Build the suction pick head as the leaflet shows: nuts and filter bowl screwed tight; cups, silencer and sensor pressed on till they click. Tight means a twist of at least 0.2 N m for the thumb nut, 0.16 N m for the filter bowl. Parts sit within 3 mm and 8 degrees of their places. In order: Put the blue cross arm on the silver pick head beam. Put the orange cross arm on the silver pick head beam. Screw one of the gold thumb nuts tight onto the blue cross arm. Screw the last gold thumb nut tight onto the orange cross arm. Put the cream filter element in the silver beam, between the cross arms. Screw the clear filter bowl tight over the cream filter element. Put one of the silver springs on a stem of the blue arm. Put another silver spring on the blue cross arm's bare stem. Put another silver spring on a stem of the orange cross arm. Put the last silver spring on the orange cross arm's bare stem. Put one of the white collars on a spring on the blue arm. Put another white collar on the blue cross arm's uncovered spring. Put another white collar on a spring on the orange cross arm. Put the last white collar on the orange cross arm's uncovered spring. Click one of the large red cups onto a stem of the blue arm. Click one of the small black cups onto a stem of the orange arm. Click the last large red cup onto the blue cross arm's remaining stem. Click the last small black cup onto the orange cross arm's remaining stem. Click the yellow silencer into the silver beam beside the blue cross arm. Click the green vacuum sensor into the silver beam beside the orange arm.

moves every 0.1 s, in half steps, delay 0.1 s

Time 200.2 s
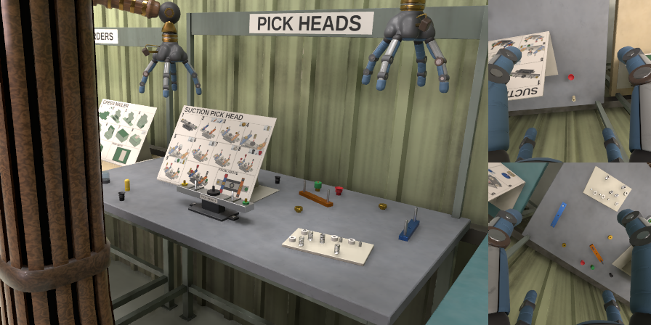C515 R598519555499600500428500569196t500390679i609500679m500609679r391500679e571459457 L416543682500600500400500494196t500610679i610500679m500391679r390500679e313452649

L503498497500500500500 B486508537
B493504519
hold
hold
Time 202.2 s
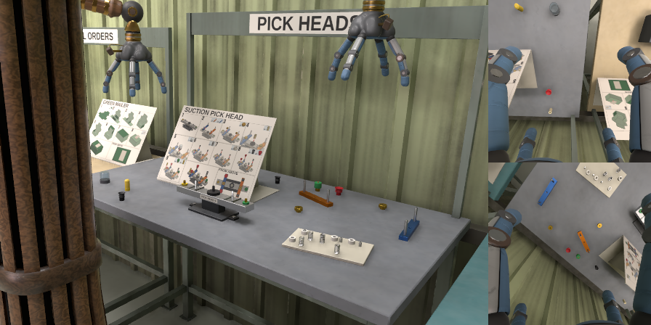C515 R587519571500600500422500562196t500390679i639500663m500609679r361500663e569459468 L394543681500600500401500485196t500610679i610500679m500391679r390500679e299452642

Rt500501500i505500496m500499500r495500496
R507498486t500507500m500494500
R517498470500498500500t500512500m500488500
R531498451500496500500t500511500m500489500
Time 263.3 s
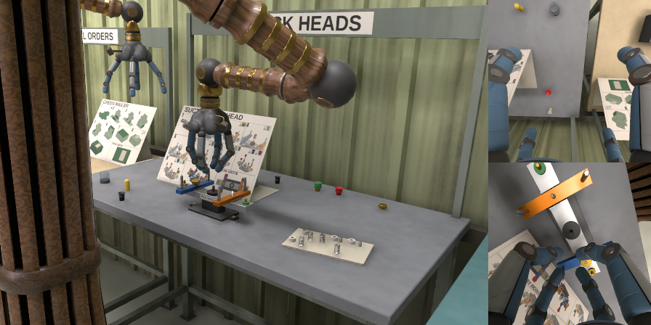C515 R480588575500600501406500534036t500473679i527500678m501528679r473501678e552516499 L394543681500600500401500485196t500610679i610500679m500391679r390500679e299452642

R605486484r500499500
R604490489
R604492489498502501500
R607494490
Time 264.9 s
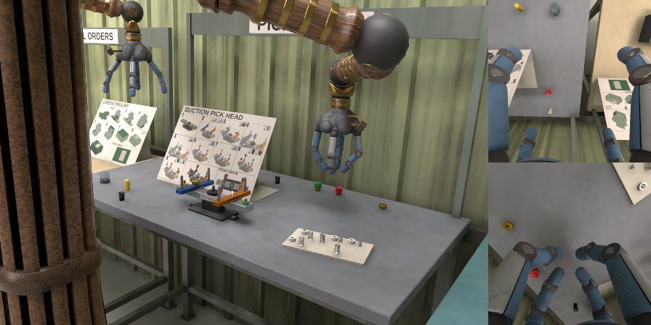C515 R575587575499600500407499537036t500473679i527500678m500528679r473500678e564495473 L394543681500600500401500485196t500610679i610500679m500391679r390500679e299452642

R601518514501502497500e501500546
R600524517e497504552
R596532519e494510564
R588546520
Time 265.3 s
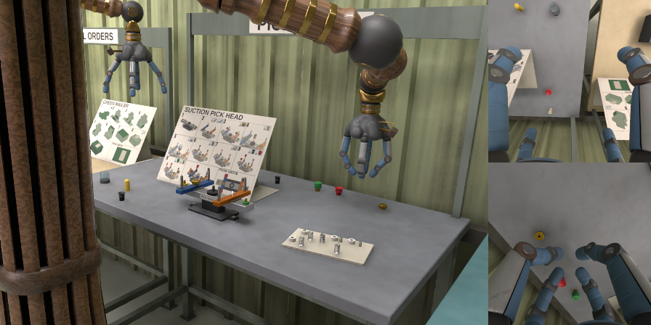C515 R598593579499600500407499537036t500473679i527500678m500528679r473500678e564495484 L394543681500600500401500485196t500610679i610500679m500391679r390500679e299452642

R578558518
R558564512
R534566507
R515558504
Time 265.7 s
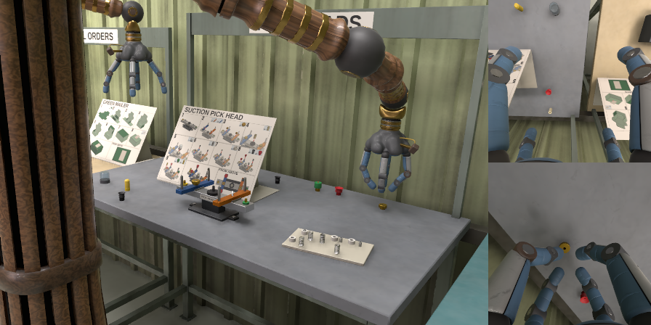C515 R612606582498600500407499537036t500473679i527500678m500528679r473500678e559502498 L394544681500600500401500485196t500610679i610500679m500391679r390500679e299452642

R504542500
R499522498
R497506497
hold
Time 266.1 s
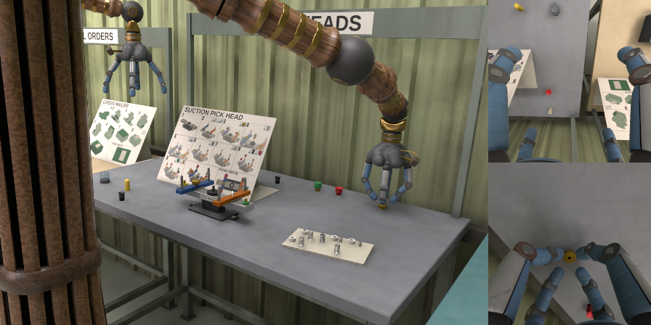C515 R613612583500600500407500537036t500473679i527500678m500528679r473500678e557505501 L394543681500600500401500485196t500610679i610500679m500391679r390500679e298452642

hold
R499500498500502500500
hold
R497504499
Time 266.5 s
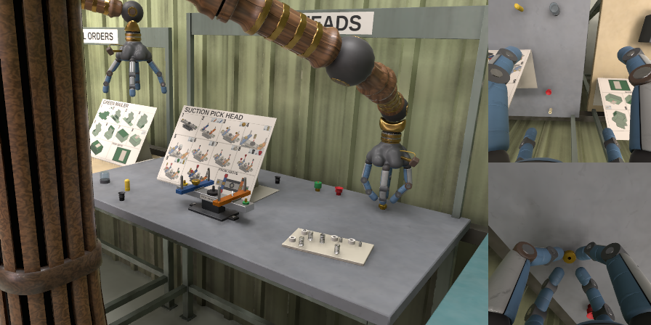C515 R613613583500600500408500538036t500473679i527500678m500528679r473500678e557505501 L394543681500600500401500485196t500610679i610500679m500391679r390500679e298452642

R499512498
R499518498
R497520499
R497516499
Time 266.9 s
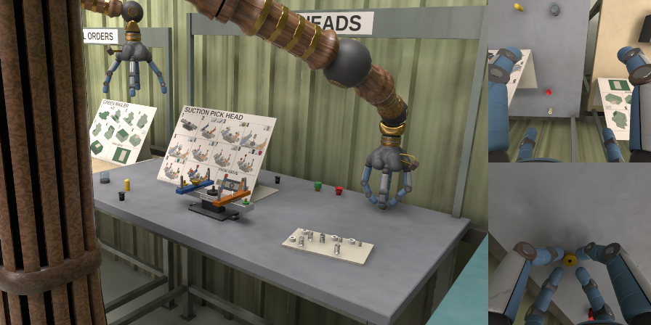C515 R613617583500600500408500538036t500473679i527500678m500528679r473500678e555507504 L394543681500600500401500485196t500610679i610500679m500391679r390500679e298452642

R499510498
R499504498
hold
R498498496
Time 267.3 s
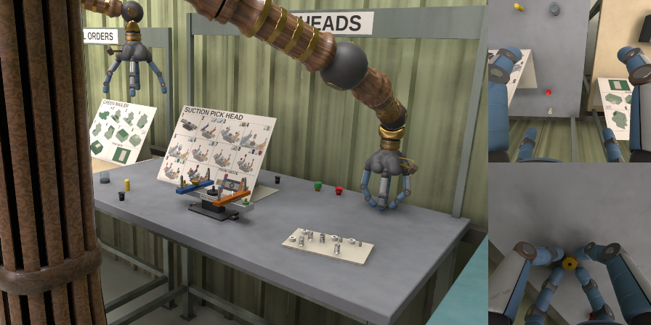C515 R613618583500600500408500538036t500473679i527500678m500528679r473500678e554508505 L394543681500600500401500485196t500610679i610500679m500391679r390500679e298452642

hold
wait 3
R497498499
Re497494517
hold
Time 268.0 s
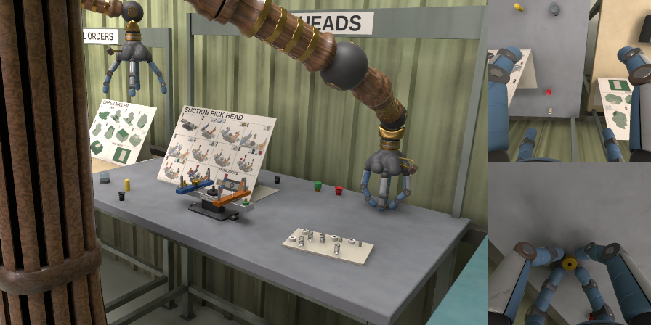C515 R612618583500600500408500538036t500473679i527500678m500528679r473500678e555507505 L394543681500600500401500485196t500610679i610500679m500391679r390500679e298452642

hold
hold
Rt500502500i498500500m500497500r502500500
Rt500505500i496500500m500495500r504500500
Rm500495500
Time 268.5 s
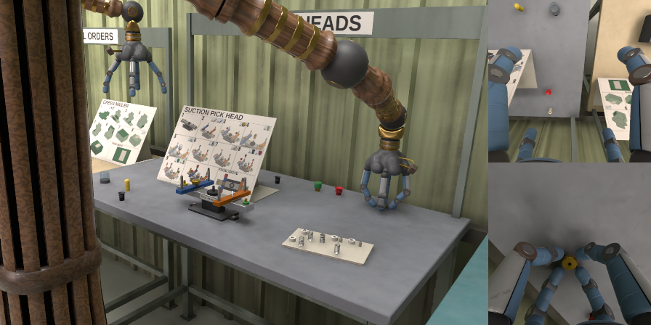C515 R612618583500600500408500538034t500473679i526500678m500527679r473500678e555507505 L394543681500600500401500485196t500610679i610500679m500391679r390500679e298452642

Rt500505500i496500500m500494499r504500500
Rt500505500i496500500m500494499r504500500
Rt500505500i496500500m500495500r504500500
Rt500499500i496500500m499500500r504500500
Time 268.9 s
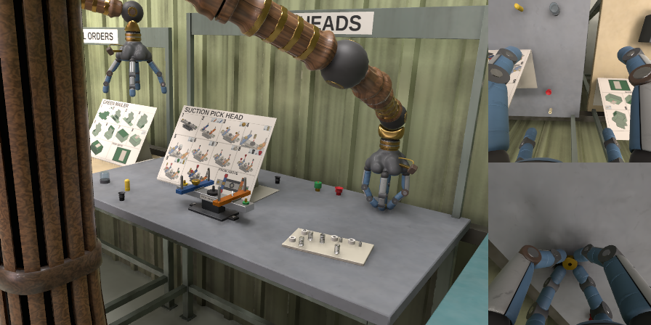C515 R612618583500600500408500538022t500479679i522500679m500521679r478500679e555507505 L394543681500600500401500485196t500610679i610500679m500391679r390500679e298452642

Rt500499499i501500500r505500500
Rt500503499i498500499m500497499r501500500
Rt500507498i494500497m500492497r505500497
Rt500509497i490500495m500489495r508500495
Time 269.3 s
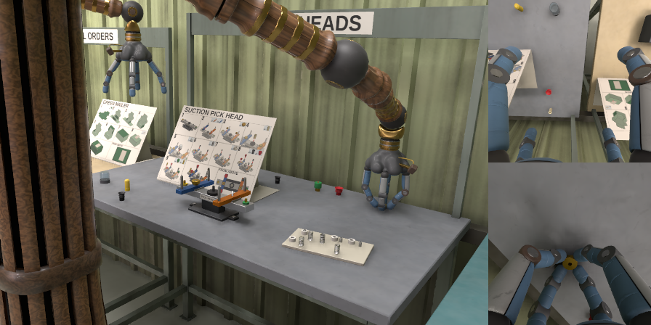C515 R612618583500600500408500538022t500480679i522500679m500521679r480500679e555507505 L394543681500600500401500485196t500610679i610500679m500391679r390500679e299452642

hold
R497494497
R497478497
R498458496
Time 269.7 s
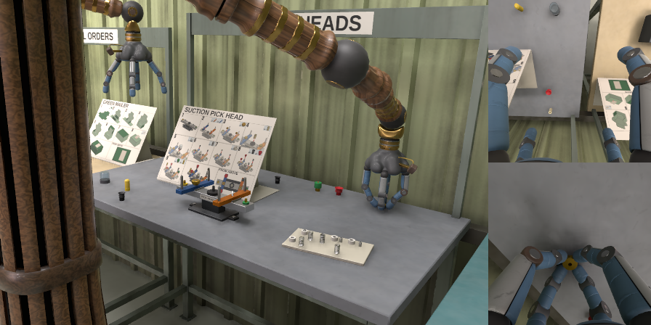C515 R612617583500600500408500538021t500480679i521500679m500520679r480500678e556506504 L394544681500600500401500485196t500610679i610500679m500391679r390500679e298452642

R492440492500498500500
R481426487500496500500
R463422475501494502500e528462439
R441428467501492502500t500508495i490500495m500488494r509500495
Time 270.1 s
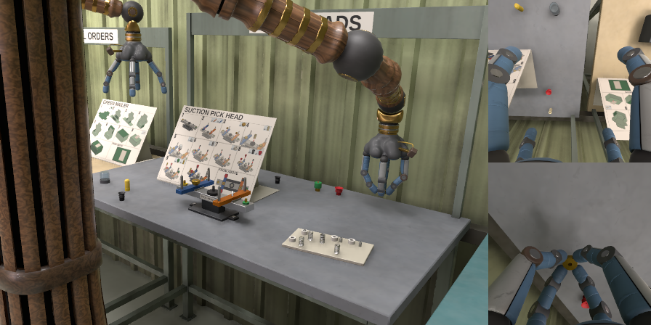C515 R608602581501600500407501536021t500480679i521500679m500520679r480500678e561499491 L394544681500600500401500485196t500610679i610500679m500391679r390500679e298452642

R426440461499492503500t500509495i489500495m500487494r510500495
R415454457499490503500i488500494m499486493
R409468457499488503500e505490438
R405476459499488503500e502492446
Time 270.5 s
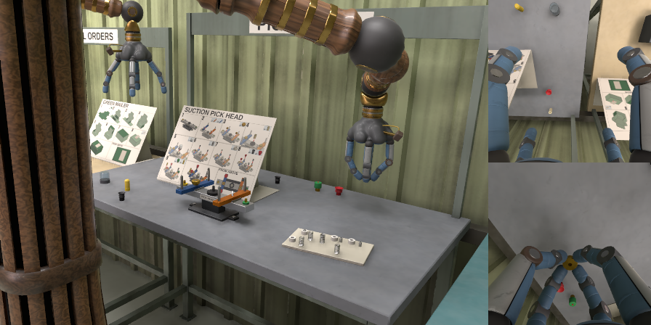C515 R590591572501600501404501529020t500481679i521501678m500520679r481500678e564495473 L394543681500600500401500485196t500610679i610500679m500391679r390500679e299452642

R403484460499488503500m500486493e499496452
R400490463500488504500
R399494464498486505500
R398496467497486503500
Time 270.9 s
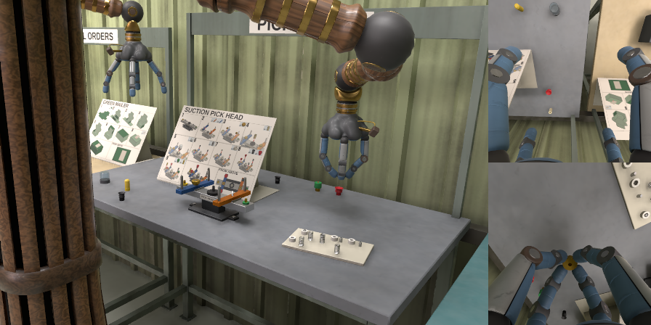C515 R568588564501600501402501519020t500481679i520501678m500520679r481500678e563495461 L394543681500600500401500485196t500610679i610500679m500391679r390500679e299452642

R397498469499488503500
R396500474499488503500e497506488
R395500477499488503500
R396500478498486501500
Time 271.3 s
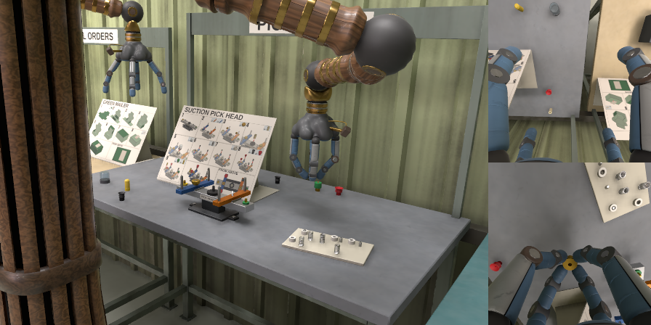C515 R545588558500600501400500510020t500481679i520501678m500520679r481500678e562497457 L394543681500600500401500485196t500610679i610500679m500391679r390500679e299452642

R395502481498486501500i491500496m500488494r508500496
R395502485499488503500t500507497i493500497m500489495r506500498
R396502487501488502500
R397502489501488502500r506500497
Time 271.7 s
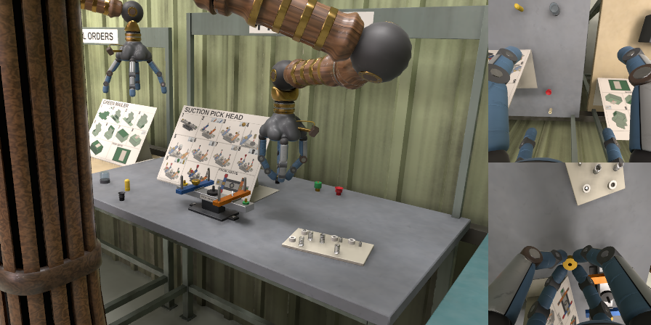C515 R522589555501600500400501500021t500480679i521501679m500520679r480500679e561501460 L394543681500600500401500485196t500610679i610500679m500391679r390500679e299452642

R396504492499488503500
R398508493498488501500
R409510497500490500500
R425514498501492502500
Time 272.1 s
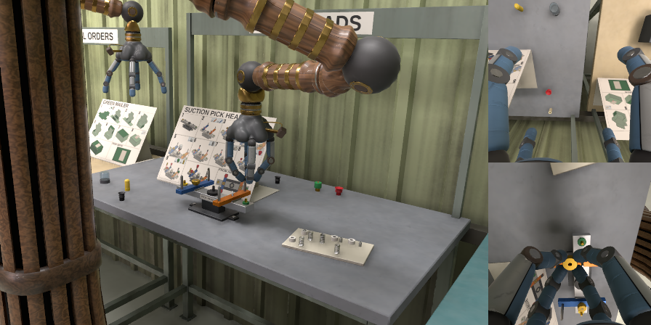C515 R500590554501600500400501491021t500480679i521501679m500520679r480500679e559507470 L394544681500600500401500485196t500610679i610500679m500391679r390500679e299452642

R449522499499494503500
R475524498
R490516498501498502500
hold
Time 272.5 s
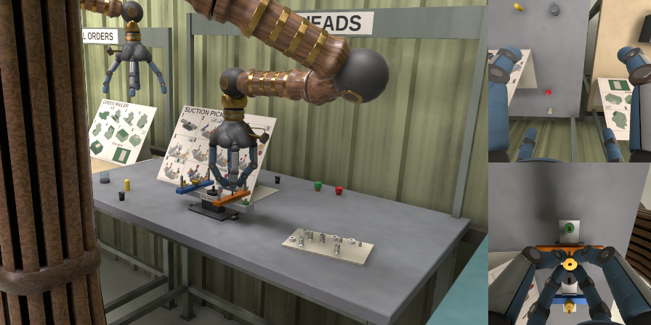C515 R492595555500600500401500488021t500480679i521501679m500520679r480500679e557512474 L394544681500600500401500485196t500610679i610500679m500391679r390500679e299452642

R501498497500500500500
R501498497
R501500497
R503504497
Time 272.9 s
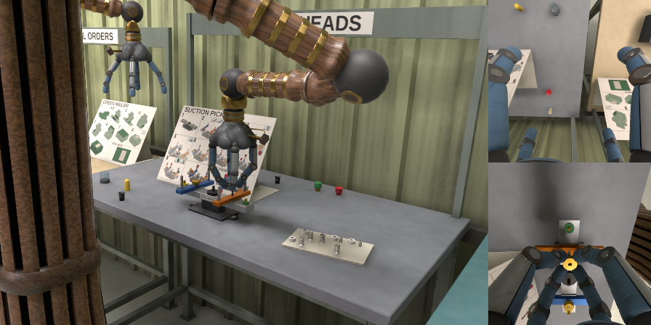C515 R492595555500600500401500488021t500480679i521501679m500520679r480500679e557512474 L394544681500600500401500485196t500610679i610500679m500391679r390500679e299452642

R505506498
R504508498
R501508497t499508496m499488494
R500508496
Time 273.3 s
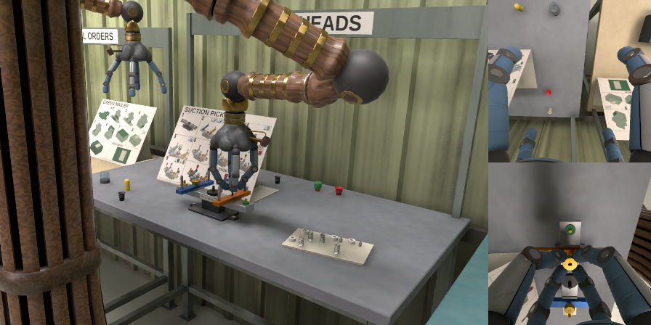C515 R493597555500600500401500488021t500480679i521501679m500520679r480500679e557512474 L394543681500600500401500485196t500610679i610500679m500391679r390500679e299452642

R501508497
R499508498
R499510498
R501510497
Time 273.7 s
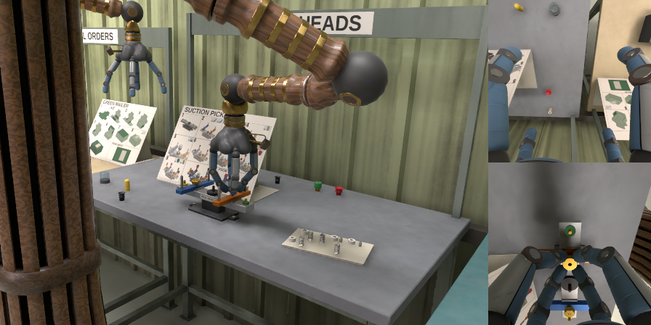C515 R493599555500600500401500488020t500480679i521501679m499520679r480500679e557513474 L394544681500600500401500485196t500610679i610500679m500391679r390500679e299452642

R501508497502500499500
hold
Rt499509496i491500496m500486493r507500497
R501504497t499510495i490500495m500485492r508500496
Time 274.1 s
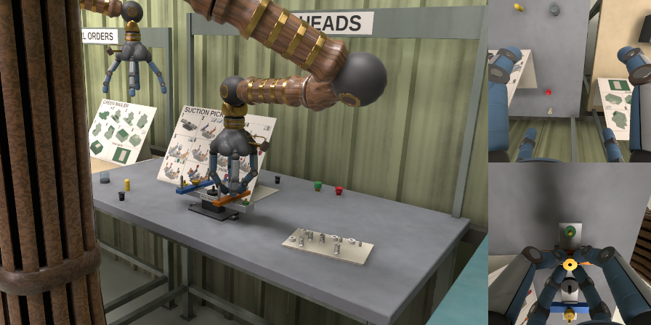C515 R493600555500600500401500488020t500481679i520501679m499520679r480500678e556513473 L394544681500600500401500485196t500610679i610500679m500391679r390500679e299452642

Ri489500495
Rt499508496i492500496m500488494r506500497
Rt500503499i497500499m500496498r502500499
R501502497t500499500i501500500m500501500r499500500
Rt500498500i502500500m500501500r499500500
R500502500t500498500i502500500m500502500r498500500
R498500514t500497500i503500500m500502500r497500500
R491496524t500494500i506500500m500505500r494500500
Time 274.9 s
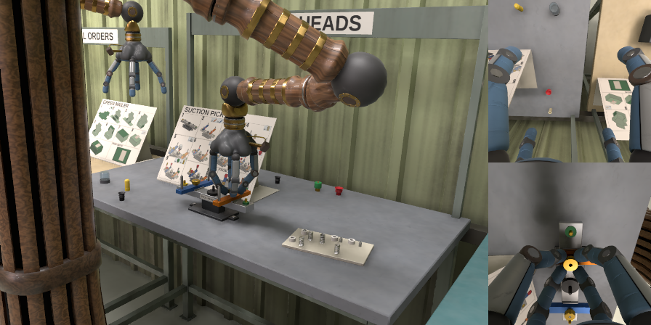C515 R493600556500600500401500488025t500478679i526501680m499523680r478500679e556513475 L394543681500600500401500485196t500610679i610500679m500391679r390500679e299452642

R471496509t500490499i509499498m500509499r490500500
R456498485i505500497
R480500456500502500500i503500497
R514500437i499500500
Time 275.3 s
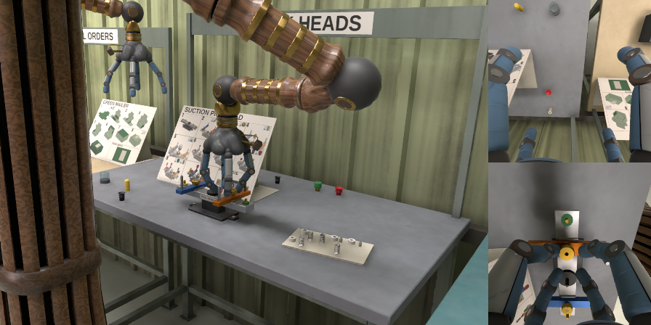C515 R488599556500600500401500488049t500462681i534500678m499530679r470500678e555516478 L394544681500600500401500485196t500610679i610500679m500391679r390500679e299452642

R543500454t500508497
R564498491i497500501
R556500532t500501500r504495499
R530502559m501500500r510494497
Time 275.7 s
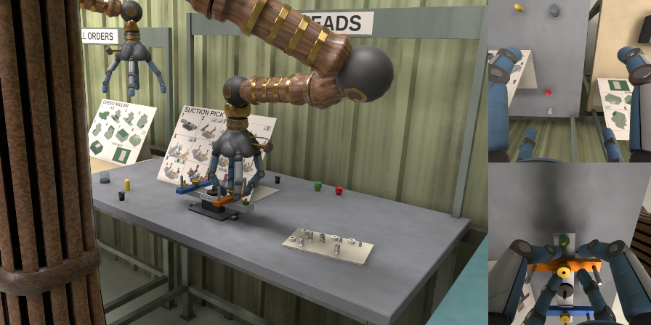C515 R498599552500600500401500488045t500469678i532500679m501533679r465502680e558510469 L393543680500600500401500485196t500610679i610500679m500391679r390500679e299452642

R485500559t500499501m499499500r505497499
R453500543m495492498r501498500
R439500501m495492498r500499500
R442498462i495505499m498498499
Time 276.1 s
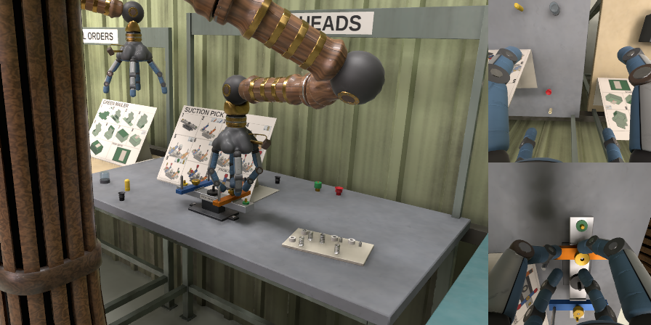C515 R493599560500600499401500489045t500468679i539491680m502533679r469500679e557513479 L394544681500600500401500485196t500610679i610500679m500391679r390500679e299452642

R473498440i490509497m498500500
R516498434t500502499i495503498
R545500454t500508497i499501499
R565500493t500505498i501500500
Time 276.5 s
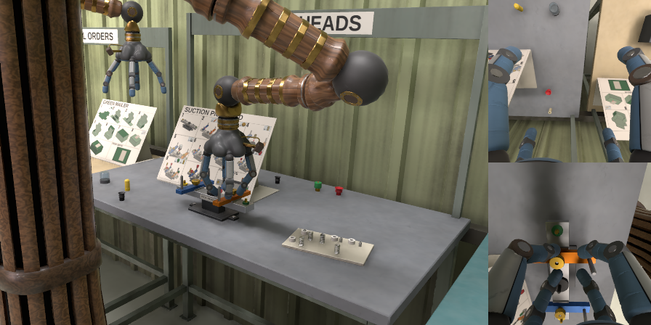C515 R491599549500600501401500488045t500468679i531500678m500531679r465506680e558511470 L393543681500600500401500485196t500610679i610500679m500391679r390500679e299452642

R556502532t500501500r504495499
R530502559r509493497
R487500558i500500501m499499500r504496499
R455500542m494493499r501498500e483532560
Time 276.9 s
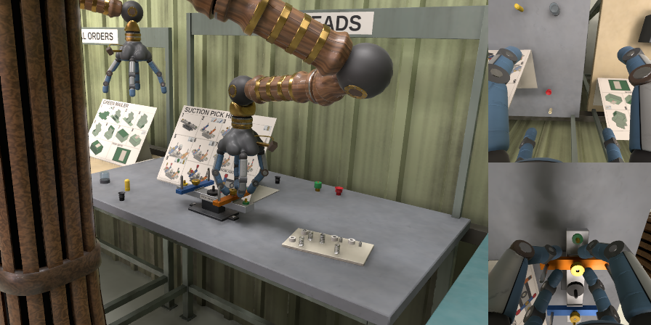C515 R497599559499600499401499488050t500469679i532500678m503538680r468501678e558510477 L394543681500600500401500485196t500610679i610500679m500391679r390500679e299452642

R439500501m495493498e483532530
R442498462i495504499m498498499
R473500440i491507497m499500500
R514498433i496503498
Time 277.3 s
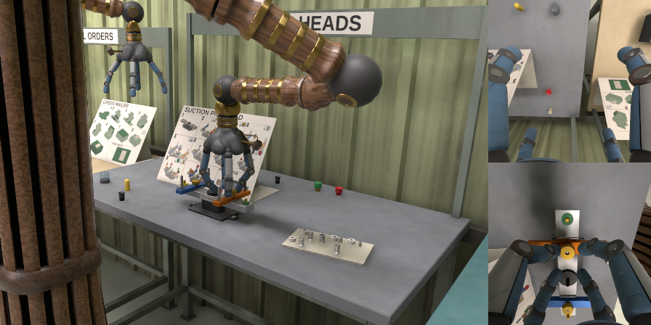C515 R488599554501600500401501488051t500461681i532498679m499531679r468500679e556514477 L394544681500600500401500485196t500610679i610500679m500391679r390500679e299452642

R543500454t500508497
R565500493i501502500
R556500532t500501500r504496499
R532502558t500499500r509491497
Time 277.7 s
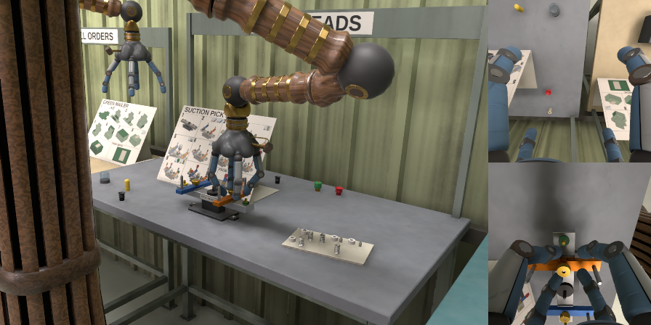C515 R496599551500600500401500488043t500469678i531500678m500532679r462505681e558509469 L393543681500600500401500485196t500610679i610500679m500391679r390500679e299452642

R486500557
R455500542m494493498r501499500
R439500501m495492497
R442498462i494504499m498498499
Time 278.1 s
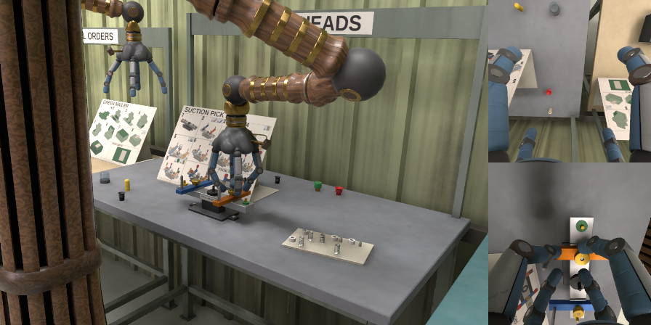C515 R491600559500600499401500489045t500468679i540493681m501532679r469500679e557512481 L394544681500600500401500485196t500610679i610500679m500391679r390500679e299452642

R473498440i490506498m499500500
R515498434i496502499
R546500456t500509498i499501500
R565500493
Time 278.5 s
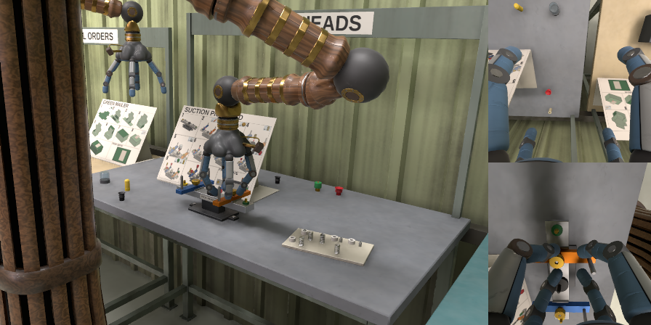C515 R491599549500600500401500488045t500467679i531500679m500532679r465506680e558509471 L393543681500600500401500485196t500610679i610500679m500391679r390500679e299452642

R556502532t500501500i501500500r504495499
R530502557r509491497
R484500557r504497498
R455500542m494493498r501499499e483534560
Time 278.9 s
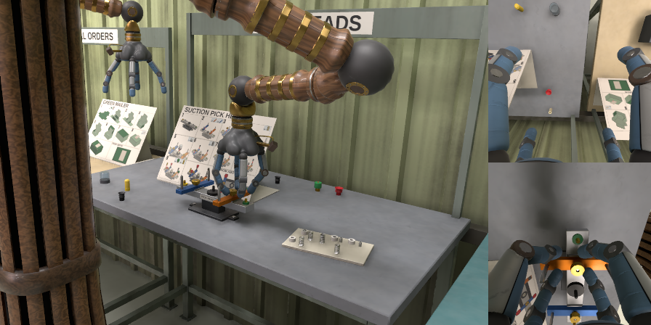C515 R496600559499600499401499488050t500468679i532500679m504537680r469500679e559508477 L394543681500600500401500485196t500610679i610500679m500391679r390500679e299452642

R441498500m495493498
R442498462i495505499m498498500
R473498440i490509497
R514498433i496502499
